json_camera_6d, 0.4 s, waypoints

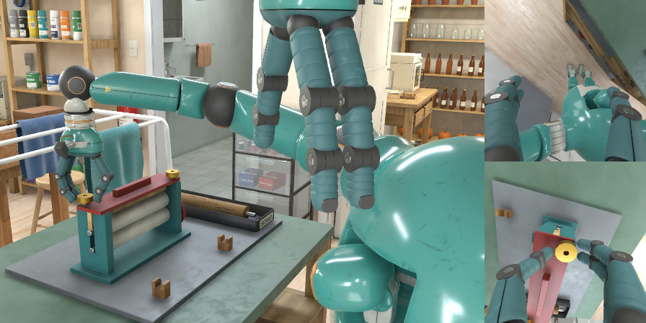R -333 70 1075, -2 96 26, -98 -7 20, 37, tips 0 -28 145, 12 26 146, -12 26 146. L 38 -6 361, -2 96 27, -27 -26 93, 126, tips 0 75 145, 12 -74 147, -12 -74 147. Base. Camera 1416, 1 -96 -27
{"right": {"position": [-0.333, 0.070, 1.075], "rotation": [-0.211, 0.254, -0.944, -0.977, -0.070, 0.199], "gripper": 0.037, "thumb": [0.000, -0.028, 0.145], "index": [0.012, 0.026, 0.146], "middle": [-0.012, 0.026, 0.146]}, "left": {"position": [0.038, -0.006, 0.361], "rotation": [-0.963, 0.058, -0.264, -0.270, -0.263, 0.926], "gripper": 0.126, "thumb": [0.000, 0.075, 0.145], "index": [0.012, -0.074, 0.147], "middle": [-0.012, -0.074, 0.147]}, "base": [0.000, 0.000, 0.000]}

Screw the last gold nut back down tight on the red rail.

{"right": {"position": [-0.333, 0.070, 1.075], "rotation": [-0.221, 0.254, -0.942, -0.975, -0.072, 0.210], "gripper": 0.027, "thumb": [0.000, -0.022, 0.145], "index": [0.012, 0.020, 0.146], "middle": [-0.012, 0.020, 0.146]}, "left": {"position": [0.038, -0.006, 0.361], "rotation": [-0.963, 0.058, -0.264, -0.270, -0.263, 0.926], "gripper": 0.126, "thumb": [0.000, 0.075, 0.145], "index": [0.012, -0.074, 0.147], "middle": [-0.012, -0.074, 0.147]}, "base": [0.000, 0.000, 0.000]}
